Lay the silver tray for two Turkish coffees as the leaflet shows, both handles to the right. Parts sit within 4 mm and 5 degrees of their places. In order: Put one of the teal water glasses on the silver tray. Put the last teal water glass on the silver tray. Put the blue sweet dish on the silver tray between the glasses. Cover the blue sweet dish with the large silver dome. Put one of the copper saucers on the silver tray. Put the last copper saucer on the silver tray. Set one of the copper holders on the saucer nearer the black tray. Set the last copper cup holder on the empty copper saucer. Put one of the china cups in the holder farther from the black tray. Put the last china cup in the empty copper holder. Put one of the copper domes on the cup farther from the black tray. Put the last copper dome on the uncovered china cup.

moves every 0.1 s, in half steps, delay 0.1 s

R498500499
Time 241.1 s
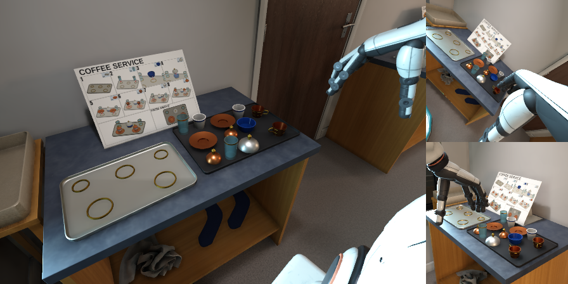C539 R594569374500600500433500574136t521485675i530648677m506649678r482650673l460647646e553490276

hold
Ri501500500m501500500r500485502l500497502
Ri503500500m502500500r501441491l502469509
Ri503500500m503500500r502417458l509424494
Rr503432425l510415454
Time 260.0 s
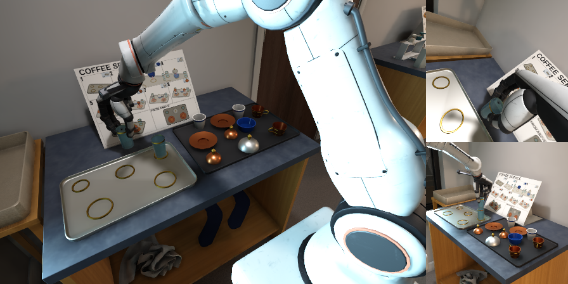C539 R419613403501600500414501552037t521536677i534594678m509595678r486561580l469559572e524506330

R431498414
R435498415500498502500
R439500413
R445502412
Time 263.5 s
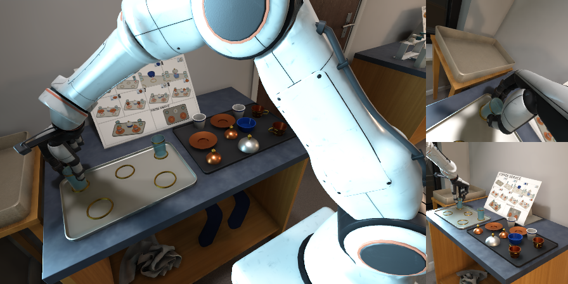C539 R395622368500600500414500551043t521533677i534598679m509598679r486561580l469559572e512510320

Rt500494500r500496505l500498504
Rt500497500i499505500r500497508l501497508
Rl500499505
hold
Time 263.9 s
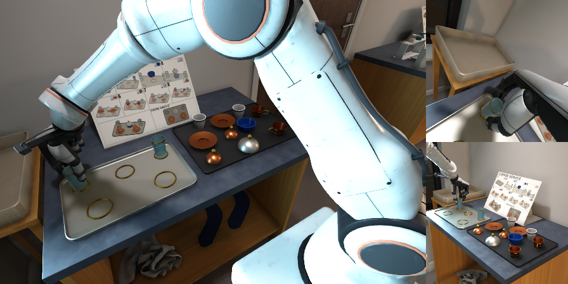C539 R395622368500600500414500551056t521528677i534605679m509605679r486557587l469556579e512510320

Rr500500503l500500502
R502488500r500500503l501500502
R502472500r500500503l501500502
R517454507500502500500m500500499r500500503l501500502
R541444520500506500500l500500502
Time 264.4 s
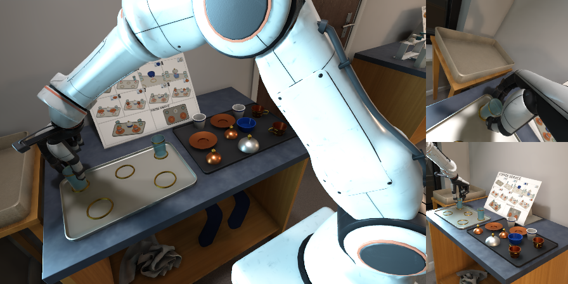C539 R395618369500600500414500551056t521528677i533605679m509605679r486557592l470556583e514509319

R567450533500512500500l500499502
R587466545500522500500
R595486548500528500500t500495499i500505499m500505500
R596496551500530500500t500490499i500510499m500510500
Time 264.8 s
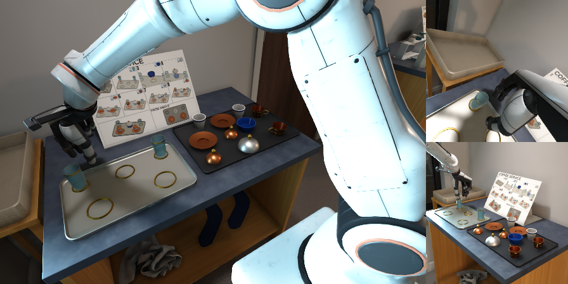C539 R410610377499600500421499561056t521528677i533605678m509605678r486557593l469555585e526501318

R599502549498530498500t501485500i500515500m500515500
R599504549498532498500t501486500i500513500m500513500
R598504551500532498500
R596504551501532496500
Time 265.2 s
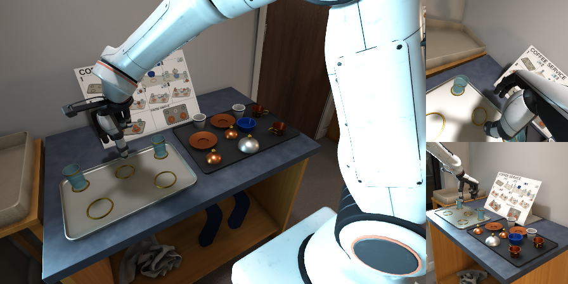C539 R431610387499600499437500578088t522512676i533621678m509622678r486557593l469555585e535497316

R597506549501532496500t500499500
R598506551501532496500
R598506551500530498500
R598506551500532498500
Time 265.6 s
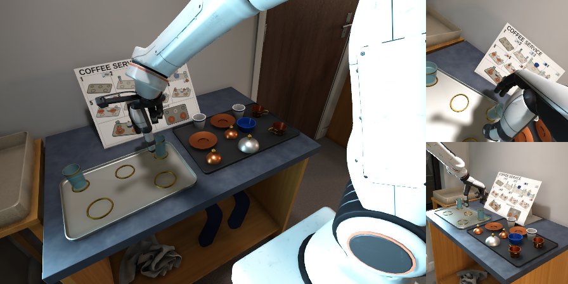C539 R451611398499600499457500590092t521510676i533623678m509623678r486557593l469555585e542494316

R600506551502532498500
R598504551503532496500
R598506551501532496500
R598506551500532498500
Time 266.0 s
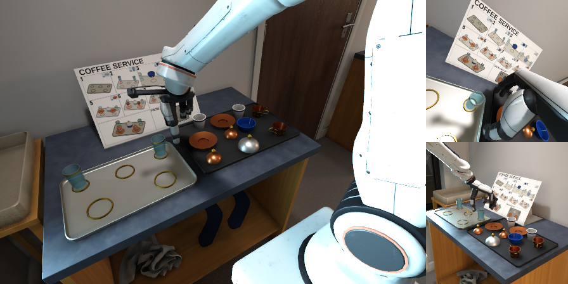C539 R472613410499600500479500598092t521510676i533623678m509623678r486557593l469555585e547493316

R598506551500532498500
R598504551500532498500
R596506551500532498500
R598506551502532498500
